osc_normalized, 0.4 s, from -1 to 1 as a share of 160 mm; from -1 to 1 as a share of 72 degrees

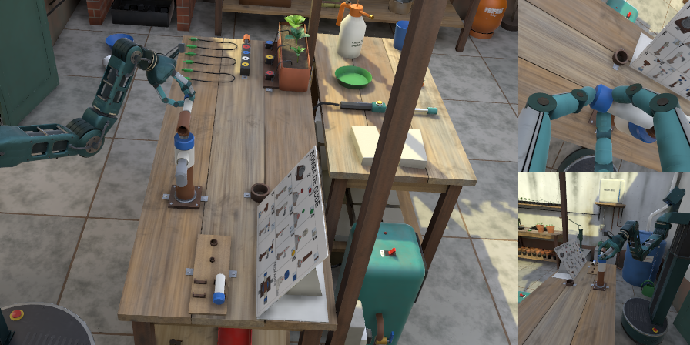R 497 481 306, 64 5 -77, 9 -100 1, 22, tips 0 -19 152, 17 10 151, -17 10 151. Base. Camera 813 -929 1253, -4 76 -65, 99 11 7

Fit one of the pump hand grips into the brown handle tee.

[-0.002, -0.021, -0.005, 0.000, 0.000, 0.000, 0.90, 0.000, 0.000, 0.000, 0.006, -0.006, 0.000, 0.000, 0.000, 0.000, 0.000, 0.000, 0.000]
